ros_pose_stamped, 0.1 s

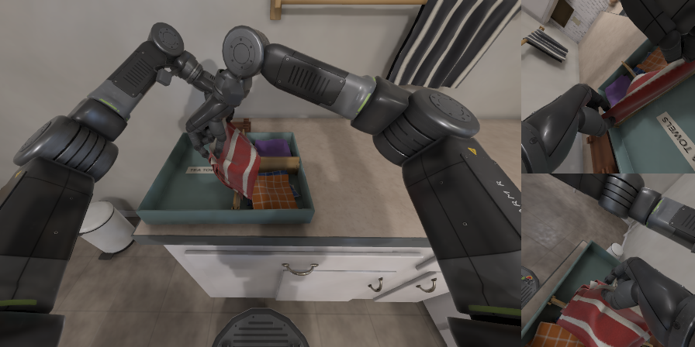R 429 115 170, 0 -6 -100, 1 100 -6, 0, tips 15 41 123, 21 55 125, 6 45 63, -10 43 56, -22 42 51. L 612 113 170, 15 -6 -99, 1 100 -6, 0, tips 16 -40 123, 18 -54 124, 7 -45 63, -10 -43 56, -22 -42 51. Base. Head 0 42. Camera 95 1 429, 72 0 -70, 0 -100 0
right_pose: {position: {x: 0.4285, y: 0.1152, z: 0.1702}, orientation: {x: -0.003, y: -1.000, z: 0.029, w: 0.002}}
right_gripper: {position: 0.0000}
right_thumb: {thumb_x: 0.0153, thumb_y: 0.0407, thumb_z: 0.1230}
right_index: {index_x: 0.0210, index_y: 0.0547, index_z: 0.1246}
right_middle: {middle_x: 0.0063, middle_y: 0.0447, middle_z: 0.0627}
right_ring: {ring_x: -0.0105, ring_y: 0.0427, ring_z: 0.0558}
right_little: {little_x: -0.0220, little_y: 0.0417, little_z: 0.0506}
left_pose: {position: {x: 0.6123, y: 0.1129, z: 0.1697}, orientation: {x: 0.001, y: 0.997, z: -0.029, w: 0.077}}
left_gripper: {position: 0.0000}
left_thumb: {thumb_x: 0.0159, thumb_y: -0.0396, thumb_z: 0.1233}
left_index: {index_x: 0.0180, index_y: -0.0543, index_z: 0.1239}
left_middle: {middle_x: 0.0068, middle_y: -0.0449, middle_z: 0.0626}
left_ring: {ring_x: -0.0099, ring_y: -0.0433, ring_z: 0.0557}
left_little: {little_x: -0.0219, little_y: -0.0420, little_z: 0.0507}
base: {forward: 0.0000, left: 0.0000, turn_left: 0.000}
head: {pan: 0.001, tilt: 0.733}

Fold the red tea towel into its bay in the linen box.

right_pose: {position: {x: 0.4295, y: 0.1370, z: 0.1559}, orientation: {x: -0.003, y: -0.999, z: 0.043, w: 0.001}}
right_thumb: {thumb_x: 0.0170, thumb_y: 0.0570, thumb_z: 0.1167}
right_index: {index_x: 0.0197, index_y: 0.0372, index_z: 0.1164}
right_middle: {middle_x: 0.0062, middle_y: 0.0448, middle_z: 0.0630}
right_ring: {ring_x: -0.0103, ring_y: 0.0426, ring_z: 0.0558}
right_little: {little_x: -0.0213, little_y: 0.0411, little_z: 0.0510}
left_pose: {position: {x: 0.6137, y: 0.1348, z: 0.1560}, orientation: {x: 0.000, y: 0.996, z: -0.043, w: 0.076}}
left_thumb: {thumb_x: 0.0172, thumb_y: -0.0573, thumb_z: 0.1162}
left_index: {index_x: 0.0197, index_y: -0.0391, index_z: 0.1177}
left_middle: {middle_x: 0.0068, middle_y: -0.0449, middle_z: 0.0634}
left_ring: {ring_x: -0.0100, ring_y: -0.0436, ring_z: 0.0555}
left_little: {little_x: -0.0214, little_y: -0.0417, little_z: 0.0512}
base: {forward: 0.0000, left: -0.0002, turn_left: 0.000}
